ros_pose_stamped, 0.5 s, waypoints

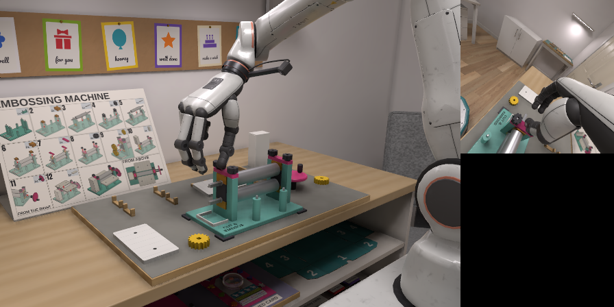R 533 120 157, -2 4 -100, -5 100 4, 31, tips 33 48 174, 33 100 178, 8 100 177, -14 57 94, -30 56 85. Base. Camera -159 633 415, 75 -61 -27, -63 -78 2
pose: {position: {x: 0.5334, y: 0.1205, z: 0.1573}, orientation: {x: 0.023, y: -1.000, z: -0.018, w: 0.008}}
gripper: {position: 0.0308}
thumb: {thumb_x: 0.0332, thumb_y: 0.0476, thumb_z: 0.1742}
index: {index_x: 0.0333, index_y: 0.0995, index_z: 0.1780}
middle: {middle_x: 0.0085, middle_y: 0.1000, middle_z: 0.1775}
ring: {ring_x: -0.0143, ring_y: 0.0570, ring_z: 0.0938}
little: {little_x: -0.0303, little_y: 0.0556, little_z: 0.0846}
base: {forward: 0.0000, left: 0.0000, turn_left: 0.000}

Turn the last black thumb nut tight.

pose: {position: {x: 0.5276, y: 0.1355, z: 0.1593}, orientation: {x: 0.033, y: -0.999, z: -0.014, w: 0.002}}
gripper: {position: 0.0518}
thumb: {thumb_x: -0.0003, thumb_y: 0.0264, thumb_z: 0.1741}
index: {index_x: 0.0333, index_y: 0.0996, index_z: 0.1780}
middle: {middle_x: 0.0085, middle_y: 0.1005, middle_z: 0.1774}
ring: {ring_x: -0.0144, ring_y: 0.0569, ring_z: 0.0938}
little: {little_x: -0.0302, little_y: 0.0562, little_z: 0.0842}
base: {forward: 0.0002, left: -0.0002, turn_left: -0.001}
